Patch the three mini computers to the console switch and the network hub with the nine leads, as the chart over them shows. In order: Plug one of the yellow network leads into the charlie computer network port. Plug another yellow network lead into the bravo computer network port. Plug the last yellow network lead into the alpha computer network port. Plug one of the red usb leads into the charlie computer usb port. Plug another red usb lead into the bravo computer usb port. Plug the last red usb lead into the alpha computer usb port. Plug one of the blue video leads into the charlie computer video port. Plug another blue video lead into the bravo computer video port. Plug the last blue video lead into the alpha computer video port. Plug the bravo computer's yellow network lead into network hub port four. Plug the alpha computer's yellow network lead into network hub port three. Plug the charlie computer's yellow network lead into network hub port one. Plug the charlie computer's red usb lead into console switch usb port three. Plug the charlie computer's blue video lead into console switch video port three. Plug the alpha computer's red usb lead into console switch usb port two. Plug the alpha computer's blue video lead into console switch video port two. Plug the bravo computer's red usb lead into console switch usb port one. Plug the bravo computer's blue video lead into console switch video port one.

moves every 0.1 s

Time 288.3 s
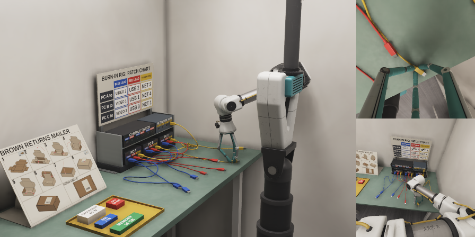C514 R567691790517599498598483506012t500490699i514508701m491505700e641588792

Rt500502501i485491498m509495499
Rt500504501i483491496m512494497
Rt500505500i480489493m515493495
Rt500506499i476488491m518494493
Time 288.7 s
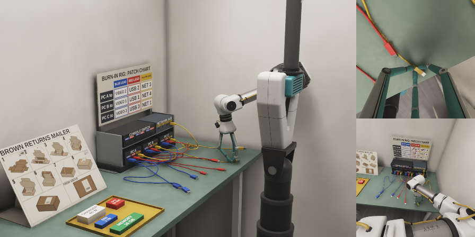C514 R567690790517599498598483506010t500490701i513506702m491503701e641588792

Rt500507497m520494492
hold
hold
hold
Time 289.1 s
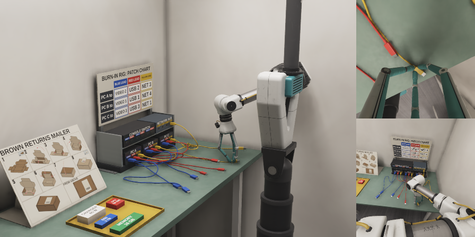C514 R567690790517599498598483506009t500490700i513506702m492503701e641588792

Rt500504499i494497497m504500498
Rt500507498i490496494m506500496
Rt500510497i488496494m509500494
Rt500512497i484494493m512499494
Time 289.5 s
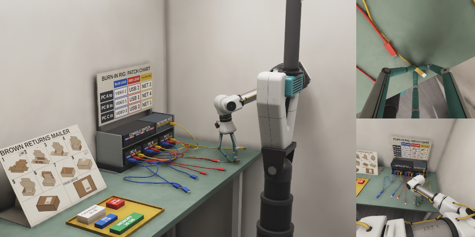C514 R567691790517599498598483506010t500493700i513509701m491505699e641588792

Rt500513496i479489491m516498494
Rt500512496i479486491m519495494
hold
hold
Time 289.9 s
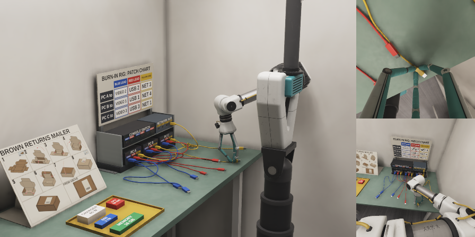C514 R567691790517599498598483506008t500494700i512509700m491506700e641588792

hold
R503497503
R505495507
R506491513
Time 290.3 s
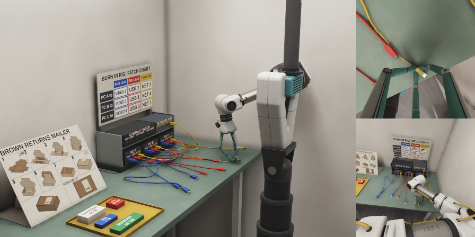C514 R568690792517599498598483505008t500494700i513509700m491506700e642587792

R506489515
R506487516e505488500
R506486516e503484501
R501475521500504500500e503483501
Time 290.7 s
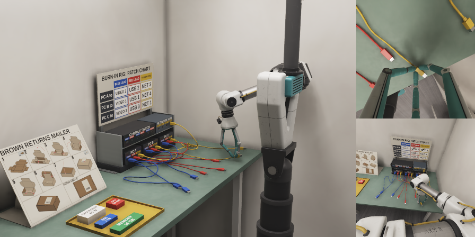C514 R570686798517599498598483505008t500494700i513509700m491506700e644584792

R494463527500510500500
R485457527500521501500
R478459521501532501500
R476466514501541501500
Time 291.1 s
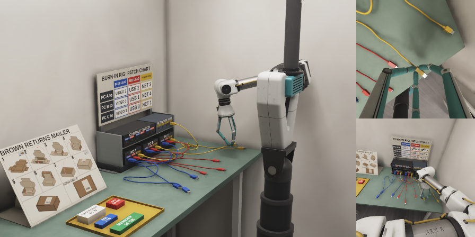C514 R565673806515599494597484479008t500494700i513509700m491506700e643580793

R476471509501545501500
R477475508502546502500
R478477507502546502500
R477479506502546501500
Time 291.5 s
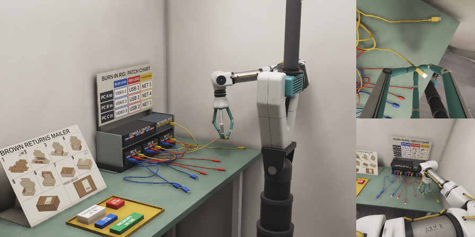C514 R556665809508599489572487432008t500494700i513509700m491506700e639579794

R477480506502546501500e490495503
R476482507502545501500
R476482507502545501500
R475484507502545500500
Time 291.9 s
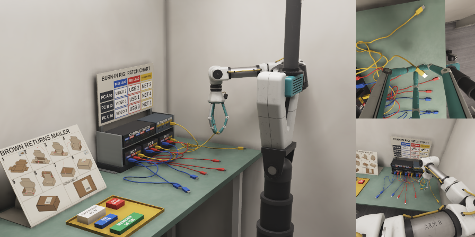C514 R547659812501599489526489404008t500494700i513509700m491506700e636578795

R474485507502545500500
R474486508503545499500
R474487508503545499500
R473487508502546499500t500499500i493494499m504497500
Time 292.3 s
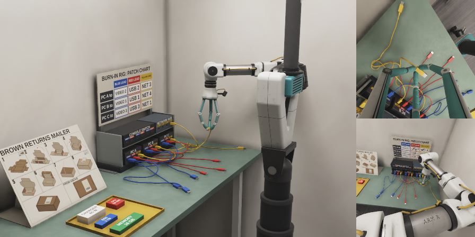C514 R538655815497600492473492404008t500494700i513509700m491506700e630578796

R472489509502546499500i489490498m506494500
R472490509502546499500t500499499i485486496m509492499e475498503
R472491509502545499500t500502498i481486493m513493497
R472492509502545499500t500507496i478487490m517496494
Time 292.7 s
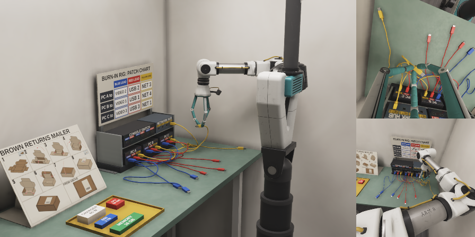C514 R528652819495600496427494431010t500488700i512503702m491499702e622578797

R472494510501545499500t500513495i477490490m520500492
R472497510501546498500
R471498511501546498500
R469500512501547498500
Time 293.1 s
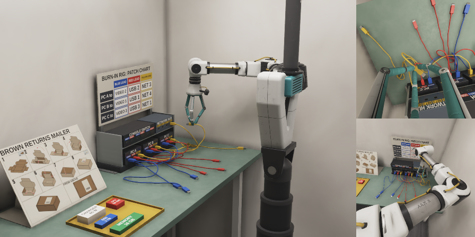C514 R518651824496600500402496479009t500491699i512506702m491502701e611579797

R467503513500547498500e455502496
R465508516500542498500
R462511518500535499500
R463513518501524499500
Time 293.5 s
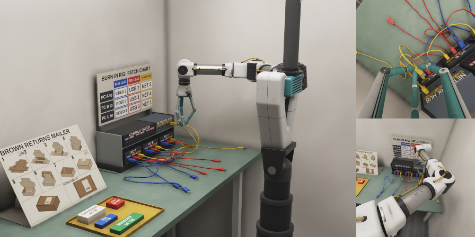C514 R506654830499600500404499527008t500491699i512506702m491502701e594580795

R466512517501513500500
R474509513
R483505509
R492502504
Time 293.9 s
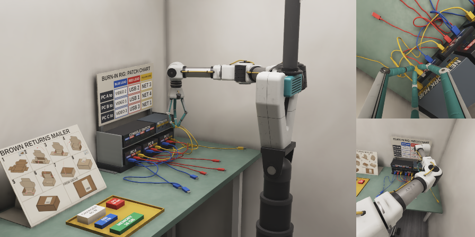C514 R497658835499600500406499534008t500491699i512506702m491502701e580582791

hold
hold
hold
R499498499501500502500
R497497499501499504500
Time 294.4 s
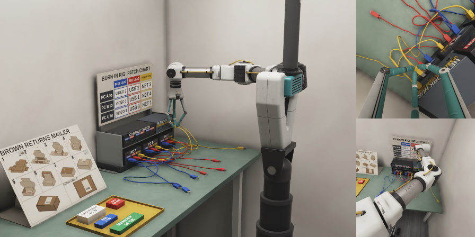C514 R496658835498600501406498534008t500491699i512506702m491502701e579582790

R496496500501499504500
R496496499501499504500
hold
R499498498
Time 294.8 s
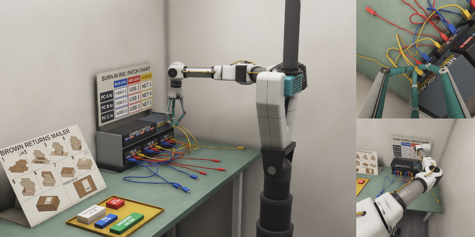C514 R494657836494600502406494533008t500491699i512506702m491502701e581582791

hold
hold
R500498498
R498498499499499499500
R497498500
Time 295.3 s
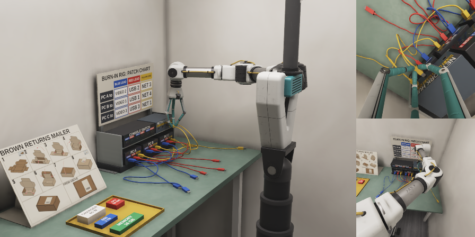C514 R494657836494600501406494532008t500491699i512506702m491502701e581582791

R496498500
R496498500
R497498501501500501500
R498499501504500506500
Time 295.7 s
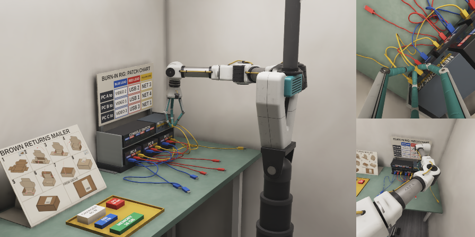C514 R492657837494600501405494532009t500491699i512506702m491502701e577582790

R499500500507501511500
R501499498507500511500t500505500i492498496m506503498
R500497498504500507500t500509500i489498494m508504497
Rt500512500i486498494m511505496
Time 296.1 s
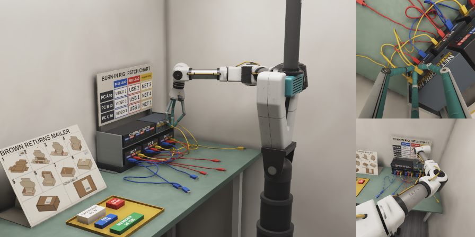C514 R492658837484599507407483531010t500491701i513507701m491503700e588584793

Rt500514498i482496492m515504494
Rt500516496i477494491m518504494
Rt500516493i475492490m521502493
hold
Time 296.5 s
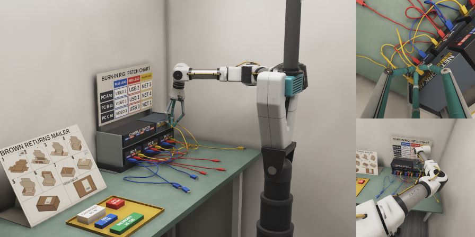C514 R492658837485599507407483532008t500495701i512509701m491506700e588584793

Rt500510493i493493498m505495499
Rt500512493i489488497m508493499
Rt500514493i486485496m511490498
Ri484484494m515491496
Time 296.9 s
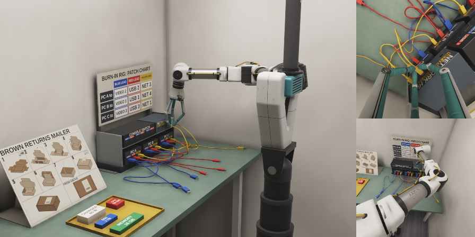C514 R492657837484598507407483532008t500493699i513506702m491501701e588584793

Ri481484492m518493494
Ri478485491m520496492
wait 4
R499499499504500506500e515501504
R498500499507500511500
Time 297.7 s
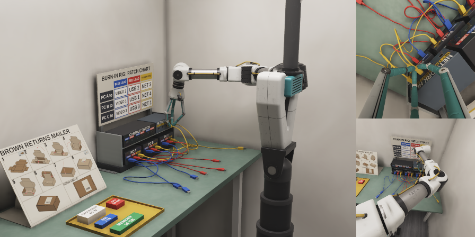C514 R492657837483598508407481532007t500492699i513505702m492500701e589584793

R498500500510500516500
R495500501510500517500
R491499502507500513500
R488499503
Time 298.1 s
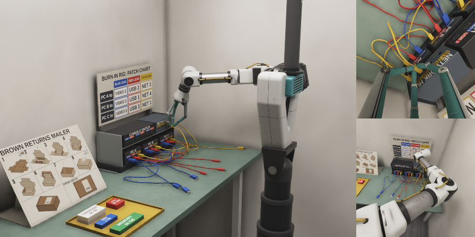C514 R491658838467593518412463529008t500490700i513501702m492499701e602586796

R487498503502499504500i491505497m504507498
R487499502i486509495m506512497
Ri484512494m508516495
Ri479509493m512515495
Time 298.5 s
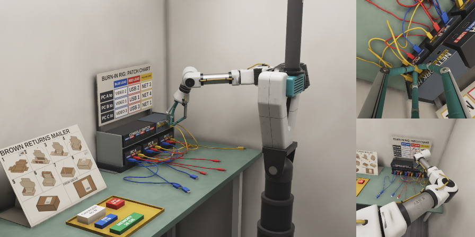C514 R490657839466592519412461528010t500491699i513507700m491506699e602586796

R492499501i475505491m515511496
R494500500i476496493m518502498
R496500500
R497501499
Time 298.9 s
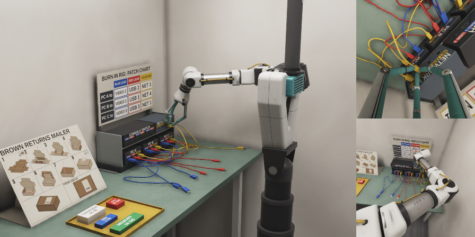C514 R490657838465592519412461528014t500491699i508514700m490511701e603586796

hold
Ri499489499
Ri498479498
Ri494475497
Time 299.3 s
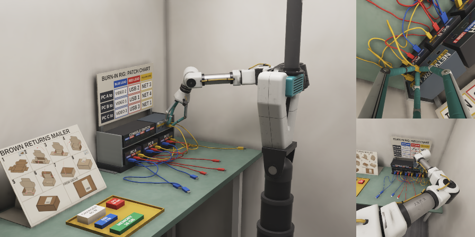C514 R491657838464591520413460528013t500492699i510512700m491512701e604586796

R495501499500500500500i492474495
R496502499i490473493m517501495
Rt500518493i488472491m515500496
Rt500499500i496480494m496495497
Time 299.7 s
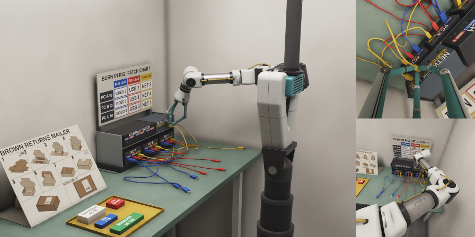C514 R490656839464591520413460529012t500490699i510509701m491510701e603586796

Rt500498500i499483495m492493496
Rt500499500i502490497m488492496
Rt500504499i506503501m497499500
Rt500509498i508515504m504503501
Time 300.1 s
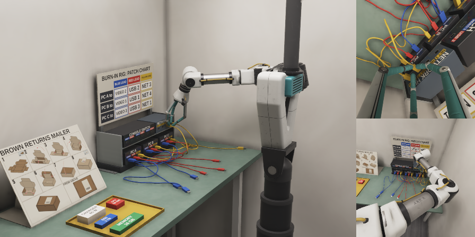C514 R489657839464591520413460528018t500486700i513501698m482502698e603586796

Rt500511498i507524505m507504502
Rt500512498i502516504
Ri498500500
Ri494490498
